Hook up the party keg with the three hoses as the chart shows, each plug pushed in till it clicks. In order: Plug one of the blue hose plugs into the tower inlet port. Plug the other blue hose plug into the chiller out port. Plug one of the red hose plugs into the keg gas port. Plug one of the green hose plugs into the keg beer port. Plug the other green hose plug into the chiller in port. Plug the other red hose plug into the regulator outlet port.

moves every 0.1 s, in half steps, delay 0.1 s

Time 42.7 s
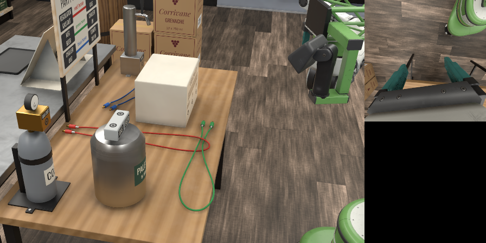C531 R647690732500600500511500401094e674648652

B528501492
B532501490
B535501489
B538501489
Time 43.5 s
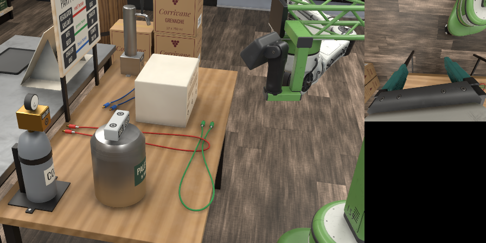C531 R626690732500600500504500400094e648648650

B548501486
B550502485
B551502485
B551501485
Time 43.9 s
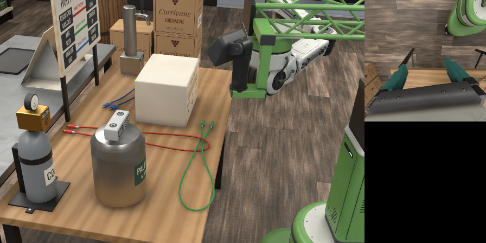C531 R611690732500600500500500400094e630648650

B551501485
B551502485
B551502485
B551502485
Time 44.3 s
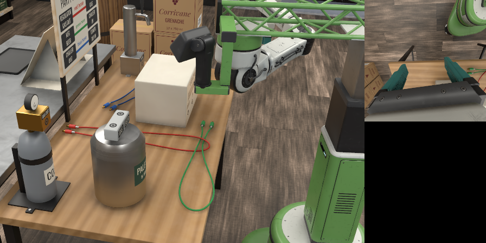C531 R595690733500600500495500400094e610648650

B550502485
B548501486
B546501487
B545502487
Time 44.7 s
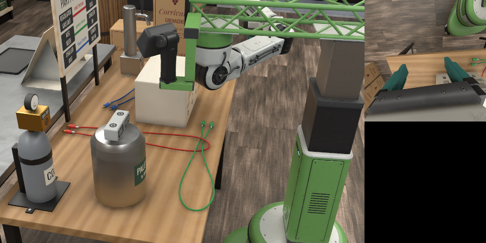C531 R580690735500600500491500400094e591648651

B543502487
B541501488
B538501489
B535501489
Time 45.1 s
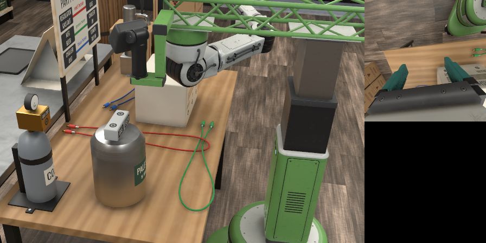C531 R567690737500600500487500401094e574648653

B533501490
B529501492
B525501493
B522501493
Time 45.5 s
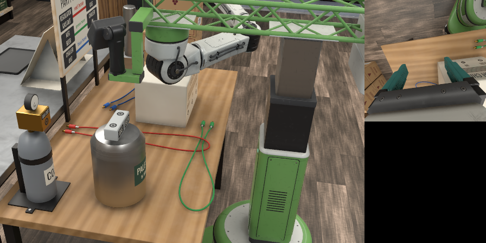C531 R556690739500600500484500401094e562648655

B519501494
B515501496
B511500497
B507500498
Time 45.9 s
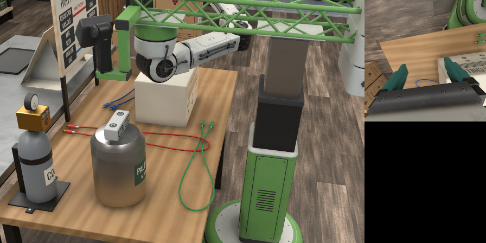C531 R551690740500600500482500402094e555648656

hold
hold
hold
hold
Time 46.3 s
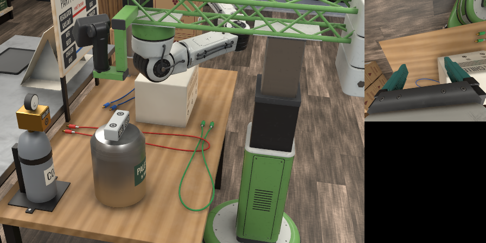C531 R550690741500600500482500402094e553648656

hold
R487498495500504498460
R469496488497512496460
R441494480497522495460e504474491
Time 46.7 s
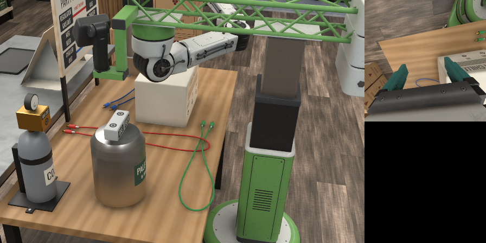C531 R548690740501600499479500402094e553648656

R419494474496530493500e501456494
R405492467494534491460e493440497
R398492464494536493460e487450507
R396488462494536493460e482462514
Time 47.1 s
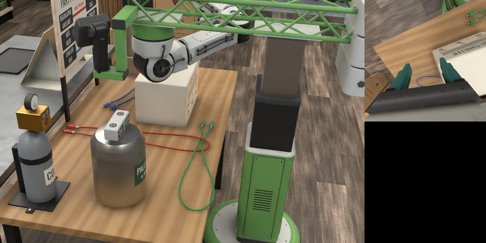C531 R530688734507600495458499409068e553640655

R397492464492536491500e476474523
R397492464492538491500e470476531
R397490464494538491500e468478531
R398490464492538491500e460472535
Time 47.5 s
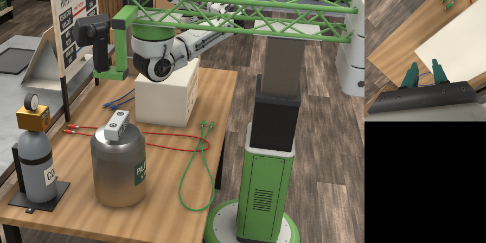C531 R509687727511599489435499424033e548633659

R397490464492536493500
R397492464491536496500
R397490464491538496500
R397492464489538496500e447476538
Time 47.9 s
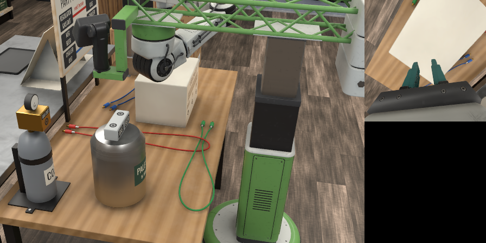C531 R487685719512597480417499444032e540628667

R397492464489536496500e444476536
R397490464489538498500e444482534
R397490464489538498500e445490532
R397490464489538498500e446500534
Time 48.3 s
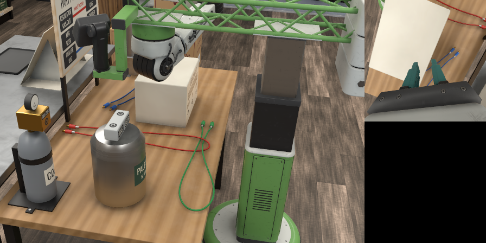C531 R465683711508595470405498469032e528624675

R398494464489536498500
R403502465487536499500
R410512468487538499500
R423532473490538500500
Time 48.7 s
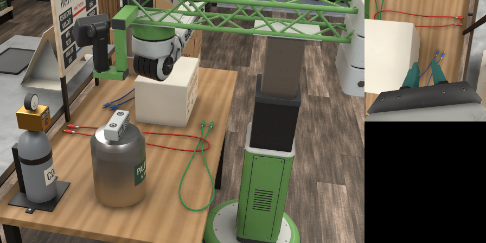C531 R443683704501592461400499495032e517624681

R438552476490536502500e479522517
R451576482488536502500e493536514
R460592486489538504500e499550515
R467602489491538504500e508560511
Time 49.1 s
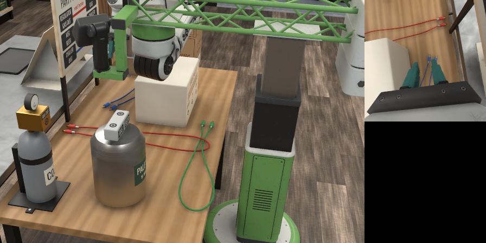C531 R431696699489589455403500522032e511628685

R469604488491538506500e512562508
R471602490491536506500e511564506
R474598491491534504500e507562505
R476584491493530504500e505554503
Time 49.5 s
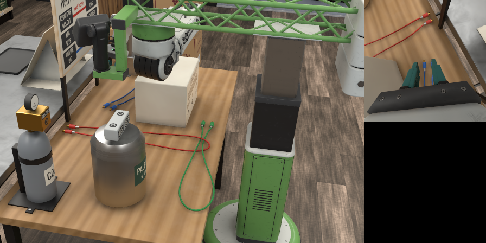C531 R424717697474585453412499548032e512641687

R480566492495524503500e502538502
R487544495496516503500
R493528497498510502500
R498514498
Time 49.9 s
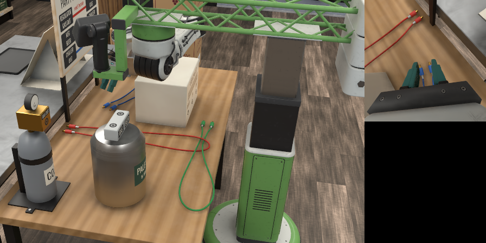C531 R420730696465582454421500561032e513651688

hold
hold
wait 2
R499514506500494500500
R499532513500488500500
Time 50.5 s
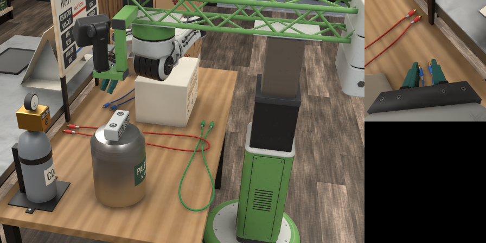C531 R420731695464582455421500562032e513652688

R495554517500484500500
R496564519500482500500
R499560513500486500500
R501548504
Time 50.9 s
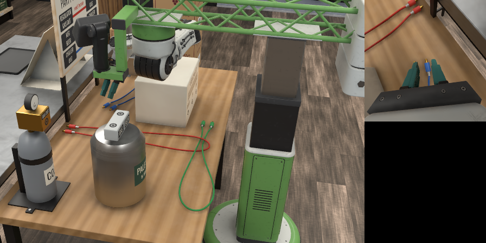C531 R419741699469582451415500553032e507660690

R500534500e488512502
R500522500e492506502
R500510500
R500504500
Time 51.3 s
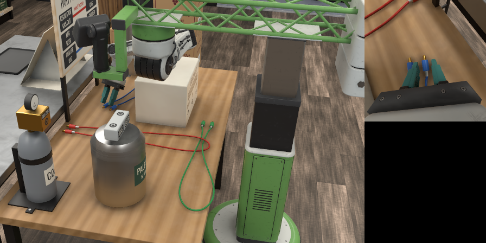C531 R419749699471582450414500550032e504665690

hold
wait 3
R500498500500500500467
hold
hold
